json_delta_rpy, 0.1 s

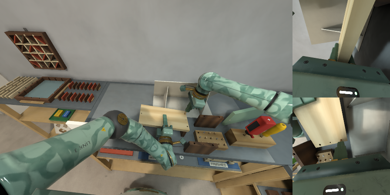R 523 -204 139, 0 15 -99, 100 -1 0, 0. L 477 -69 107, 100 2 0, 0 15 -99, 18. Base. Head 5 46. Camera 130 6 625, 70 6 -72, 8 -100 0

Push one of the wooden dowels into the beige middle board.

{"right": {"position": {"x": -0.8, "y": 0.7, "z": -3.7}}, "left": {"grip": 0.00}}
